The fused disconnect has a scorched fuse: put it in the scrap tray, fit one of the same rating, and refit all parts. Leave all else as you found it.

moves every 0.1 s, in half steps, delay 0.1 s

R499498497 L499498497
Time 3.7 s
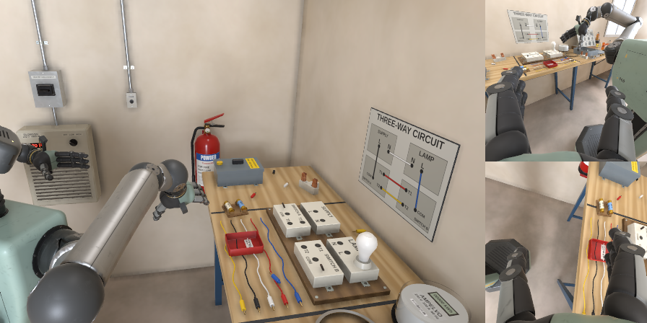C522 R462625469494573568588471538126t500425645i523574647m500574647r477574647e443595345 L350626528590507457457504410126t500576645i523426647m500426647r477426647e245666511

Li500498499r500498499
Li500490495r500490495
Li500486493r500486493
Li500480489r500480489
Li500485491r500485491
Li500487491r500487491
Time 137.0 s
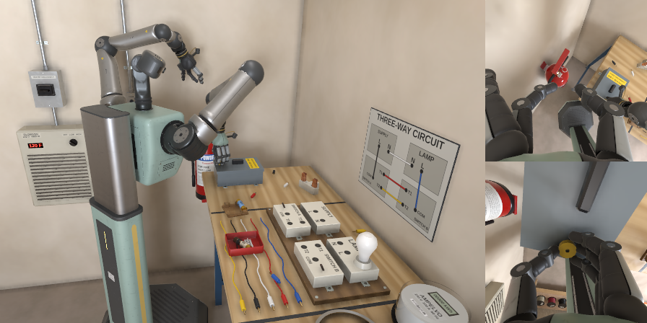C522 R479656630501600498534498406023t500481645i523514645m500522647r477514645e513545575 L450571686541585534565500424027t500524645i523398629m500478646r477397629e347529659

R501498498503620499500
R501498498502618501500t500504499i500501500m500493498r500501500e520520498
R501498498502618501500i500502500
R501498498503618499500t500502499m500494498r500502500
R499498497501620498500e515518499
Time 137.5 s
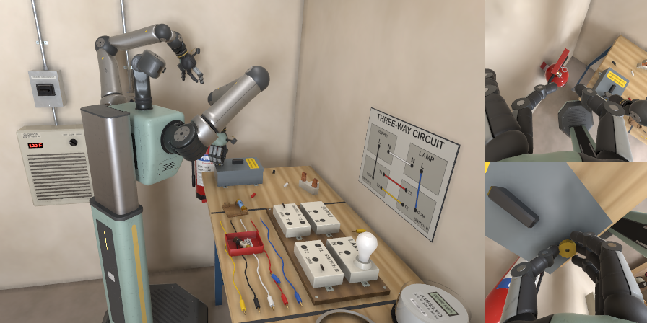C522 R480656630498600499431498428024t500480645i523516646m500522647r477516646e519550575 L450571686541585534565500424027t500524645i523398629m500478646r477397629e347529659

R499498497501620498500m500493498
R499498497503618499500t500505498m500492498r500499500
R499498497503618499500t500507498i500499500m500491498e513516498
R499498497503616499500t500508497i500498499r500498499
R499498497503620499500e508512501
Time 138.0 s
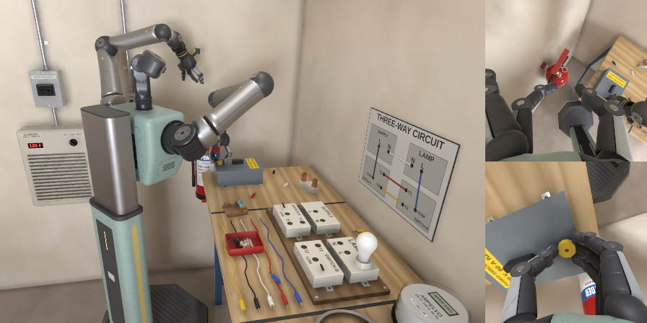C522 R480656630498600500402498518024t500480645i523516646m500521647r477516646e522554574 L450571686541585534565500424027t500524645i523398629m500478646r477397629e347529659

R499498497503620499500t500508497m500491497
R496498499503620499500i500499500r500499500
R496498499503620499500e504512508
R498498499502620501500t500504499m500496499
R498498499502620501500t500501500m500501500
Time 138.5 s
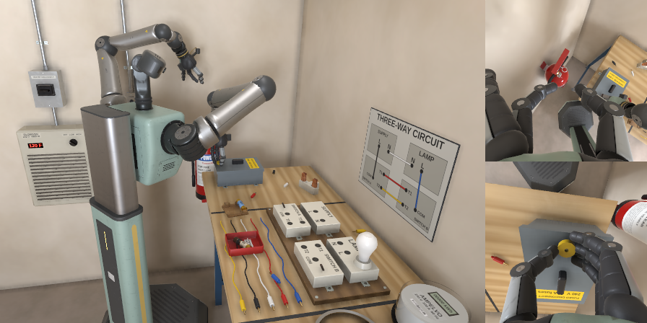C522 R479656629500600502473498596023t500480645i523515645m500521647r477514645e524557575 L450571686541585534565500424027t500524645i523398629m500478646r477397629e347529659

R498498499500566500500t500500499i500501500r500501500
R498496499498472499500t500500499i500502500m500501500r500502500e494490500
R498496499498406499500t500500499i500503500m500501500r500503500
R499494497500384500500t500499500m500502500e492484493
R503496499499378502500t500496500i500505500m500505500r500506500
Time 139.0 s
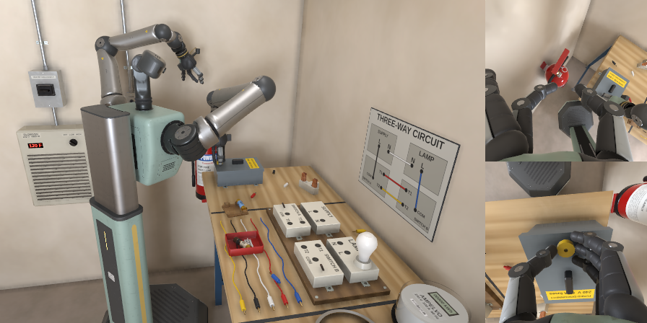C522 R479655630500600502470498595028t500477645i523516645m500522647r477516645e524558575 L450571686541585534565500424027t500524645i523398629m500478646r477397629e347529659

R503498499497380501500t500495500i500507501r500507501
R503498499497382501500i500507501m500502500r500507501e489484500
R500498500497380501500t500498499i500505501
R498498499500382500500t500500499r500503501
R498498499500382500500t500501500e487484502
